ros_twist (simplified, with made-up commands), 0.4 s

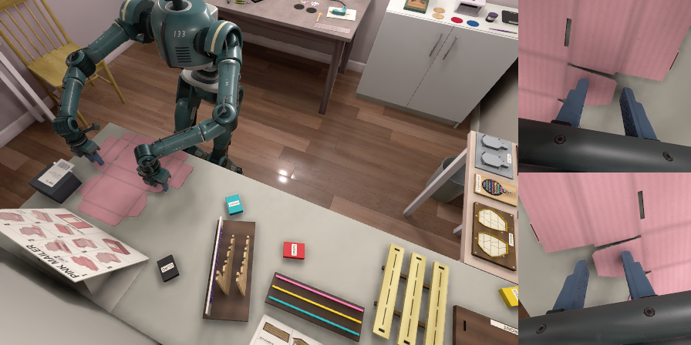R 591 -126 25, -1 7 -100, -9 99 7, 41. L 562 194 25, 0 -5 -100, -10 99 -5, 40. Base. Camera 884 806 976, -49 -26 -83, -47 88 1

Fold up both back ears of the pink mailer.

right_twist: {linear: {x: -0.002, y: 0.022, z: -0.015}, angular: {x: 0.08, y: 0.00, z: 0.00}}
right_gripper: {position: 0.041}
left_twist: {linear: {x: 0.001, y: -0.023, z: -0.015}, angular: {x: -0.09, y: 0.00, z: 0.00}}
left_gripper: {position: 0.040}
cmd_vel: {linear: {x: 0.000, y: 0.000}, angular: {z: 0.000}}
